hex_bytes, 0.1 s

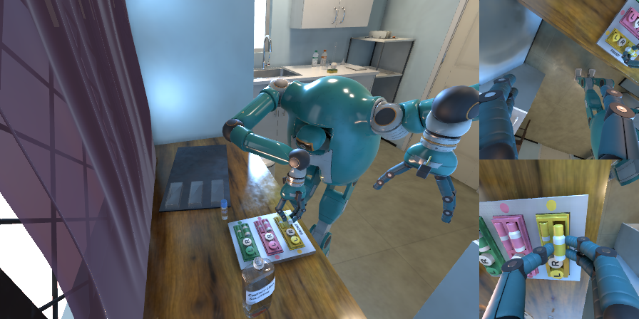R 169 633 612, -7 99 -13, 96 10 24, 14, tips 0 -15 145, 12 16 146, -12 16 146. L 411 386 430, 0 100 0, -68 0 73, 126, tips 0 75 145, 12 -74 147, -12 -74 147. Base. Camera 689, -1 53 85, 100 2 0

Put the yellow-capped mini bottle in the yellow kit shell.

8007FE821800800800FF9800800800800800800800800800800800800800800800000800800800800800800800800800800800800
